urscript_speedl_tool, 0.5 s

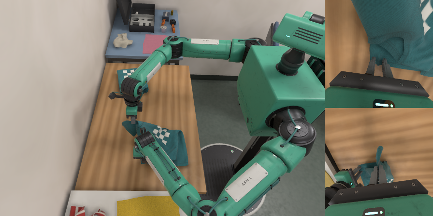R -98 849 637, 0 100 -9, -1 9 100, 3. L -30 984 496, 0 99 10, 100 0 0, 20. Base. Camera 999, 4 76 65, 100 -5 0

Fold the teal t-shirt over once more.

speedl(in_tool([0.000, 0.000, 0.000, 0.00, 0.00, 0.00]), a=5) # right
rq_move(255) # right
speedl(in_tool([0.000, 0.000, 0.000, 0.00, 0.00, 0.00]), a=5) # left
rq_move(231) # left
set_base([0.000, 0.000, 0.000])
